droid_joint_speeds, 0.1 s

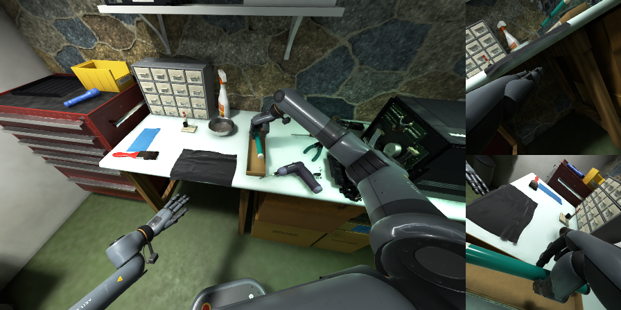R joints 49 50 -33 76 89 -72 -41, 674 -246 888, 0 1 -100, 47 88 1, 9, tips 15 28 123, 25 63 125, 6 44 66, -13 41 59. L joints -10 54 -43 107 2 -2 41, 439 162 671, 24 -35 -91, -79 48 -39, 26, tips 58 -103 74, 33 -143 97, 6 -148 107, -22 -144 97. Torso joints 599. Base. Head -11 46. Camera 129 -16 1356, 68 -14 -72, -20 -98 0

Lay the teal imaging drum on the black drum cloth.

[-0.20, 0.11, -0.12, 0.70, -0.60, 0.40, 1.25, 1.00, 0.000, 0.000, 0.000, 0.000, 0.000, 0.000, 0.000, 0.000, -0.014, 0.000, 0.000, 0.000, 0.00, 0.00, 0.00, 0.00, 0.00, 0.00, 0.00, 0.72, 0.000, 0.000, 0.000, 0.000, 0.000, 0.000, 0.000, 0.000, 0.000, 0.000, 0.000, 0.000, 0.000, 0.000, 0.000, 0.00, 0.00, 0.00]
